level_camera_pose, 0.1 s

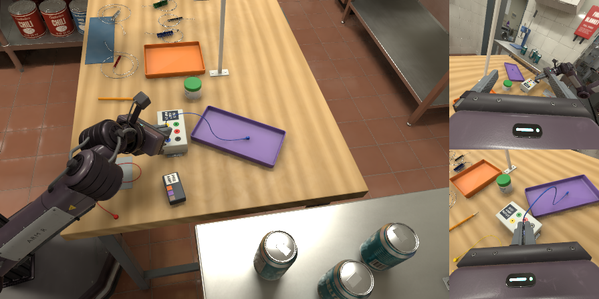R -115 619 483, 41 64 65, 84 0 -54, 3. L -225 452 833, 69 7 -72, -67 -31 -67, 110. Camera 701, 4 82 57, 100 -5 0
R471655371541564565584500446003 L444613458569507428433469433110

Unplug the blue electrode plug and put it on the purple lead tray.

R474647374546564561580500440000
